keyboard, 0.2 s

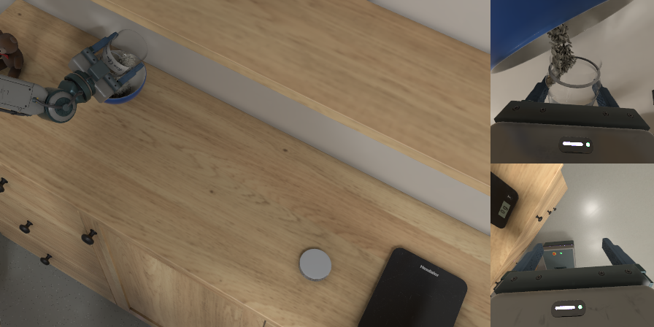R 380 952 32, 0 100 0, 26 0 -97, 110. L -210 1049 904, 62 6 78, -65 -51 56, 77. Camera 2036, 5 86 51, 100 -6 0

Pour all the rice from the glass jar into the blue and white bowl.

L> a5 r1 w1 l4 x10
